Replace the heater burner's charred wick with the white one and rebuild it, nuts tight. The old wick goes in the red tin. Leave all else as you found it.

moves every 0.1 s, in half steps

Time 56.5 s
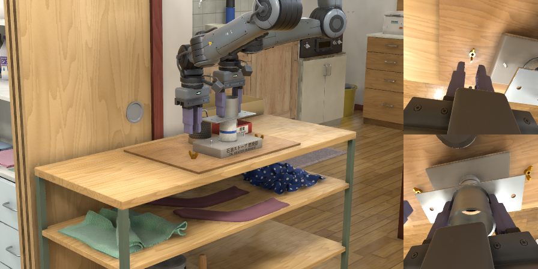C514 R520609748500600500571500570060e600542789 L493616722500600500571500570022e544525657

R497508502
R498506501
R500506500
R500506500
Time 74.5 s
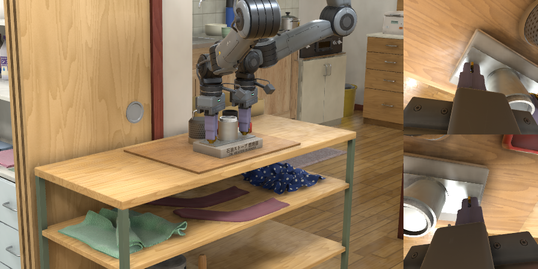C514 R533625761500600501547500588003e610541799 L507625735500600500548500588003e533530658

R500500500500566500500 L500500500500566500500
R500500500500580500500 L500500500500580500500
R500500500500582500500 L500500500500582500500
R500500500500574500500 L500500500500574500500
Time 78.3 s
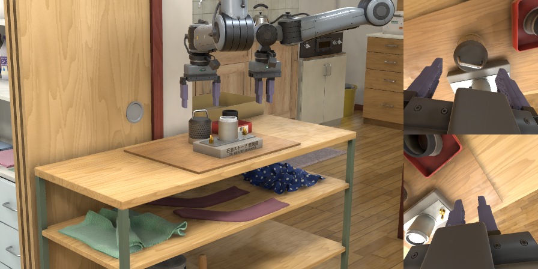C514 R550606783500600500594500534026e639533793 L499607770500600500594500533094e520541683

L500500500
hold
hold
L500518500
L500540500
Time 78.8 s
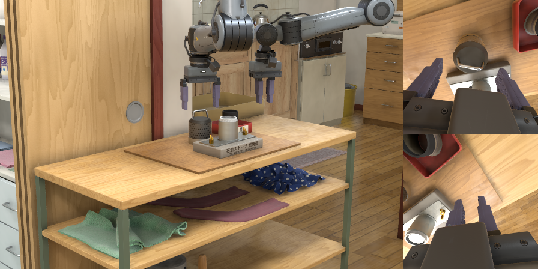C514 R551606783500600500594500534026e639533793 L499610770500600500594500533094e519541683

L500558500
L501564502
L499556503
L498540501
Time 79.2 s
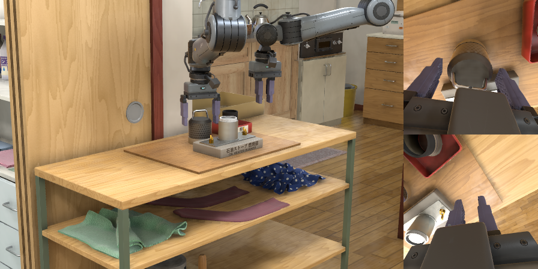C514 R550606784500600500594500534026e639533793 L499622770500600500594500533094e515541685

L499522498
hold
hold
L500500500500500500460
L500500500500500500460
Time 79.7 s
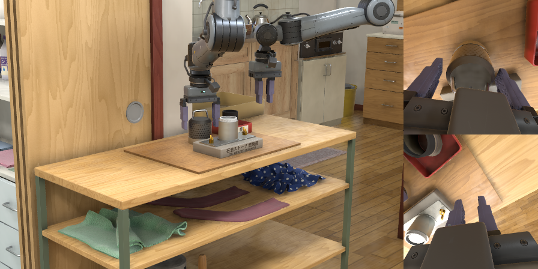C514 R550606784500600500594500534026e639533793 L499624770500600500594500533094e514541685

L501500502500500500460
hold
L500500500500500500460
L500500500500500500490
L500500500500500500490
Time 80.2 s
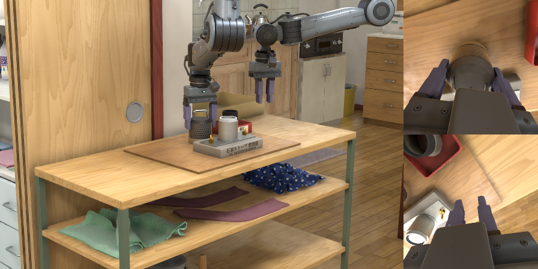C514 R550606783500600500594500534026e639533793 L499624770500600500594500533073e514541685

L500500500500500500490
hold
hold
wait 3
L500474500500492500500
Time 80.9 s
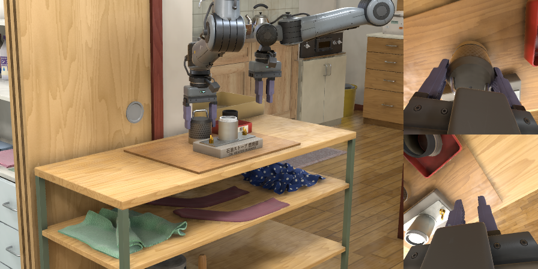C514 R550606784500600500594500534026e639533793 L499624770500600500594500533073e514541685

L499446498500482500500
L500420500500474500500
L502402499500468500500
L509402492500466500500
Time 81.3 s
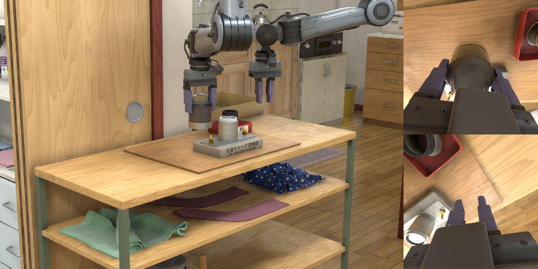C514 R550606783500600500594500533026e639533793 L499608770500600500587499550073e520541682

L521416480498466501500
L540438457498472501500
L559460439500480500500
L569482428500486500500
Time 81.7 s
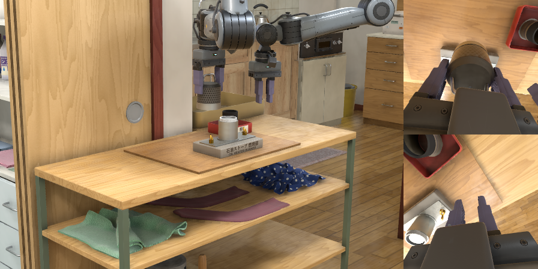C514 R550606784500600500594500533026e639533793 L507594761500600500574500567073e520538671

L567496432500488500500
L551504449500490500500
L533510466499494498500
L519516484
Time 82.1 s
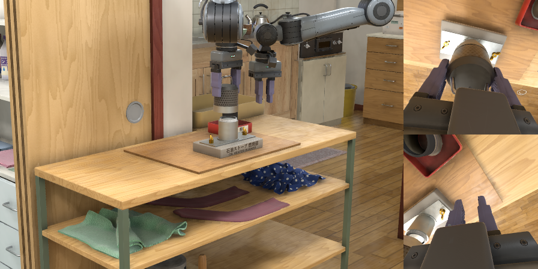C514 R550606783500600500594500534026e639533793 L519594749500600500569500573073e512532659

L509518492
L502512499
hold
hold
